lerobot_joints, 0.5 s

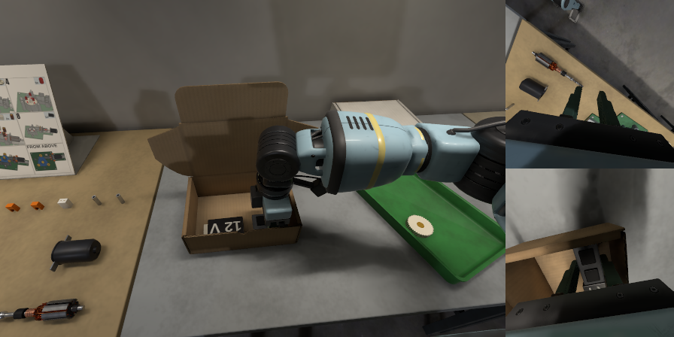R joints 107 25 -95 105 83 -83 -12, 449 -72 40, 0 0 -100, -100 -3 0, 39. L joints 131 110 -91 135 96 -105 51, 252 473 170, 1 1 -100, -42 91 0, 30. Torso joints 437. Base. Head -5 46. Camera 178 -7 499, 69 -6 -72, -9 -100 0
{"right_j1.pos": 107.3, "right_j2.pos": 25.3, "right_j3.pos": -95.5, "right_j4.pos": 104.6, "right_j5.pos": 82.6, "right_j6.pos": -83.4, "right_j7.pos": -11.5, "right_grip.pos": 35, "left_j1.pos": 131.1, "left_j2.pos": 110.4, "left_j3.pos": -91.2, "left_j4.pos": 135.5, "left_j5.pos": 96.3, "left_j6.pos": -105.0, "left_j7.pos": 50.6, "left_grip.pos": 27, "t1.pos": 436.5, "forward.pos": 0.0, "left.pos": 0.0, "turn_left.pos": 0.0, "pan.pos": -5.0, "tilt.pos": 46.1}

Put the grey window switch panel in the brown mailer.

{"right_j1.pos": 105.4, "right_j2.pos": 25.0, "right_j3.pos": -97.5, "right_j4.pos": 103.6, "right_j5.pos": 80.2, "right_j6.pos": -81.0, "right_j7.pos": -11.7, "right_grip.pos": 49, "left_j1.pos": 131.2, "left_j2.pos": 110.4, "left_j3.pos": -91.1, "left_j4.pos": 135.5, "left_j5.pos": 96.4, "left_j6.pos": -105.1, "left_j7.pos": 50.6, "left_grip.pos": 27, "t1.pos": 436.0, "forward.pos": 0.0, "left.pos": 0.0, "turn_left.pos": 0.0, "pan.pos": -5.0, "tilt.pos": 46.1}
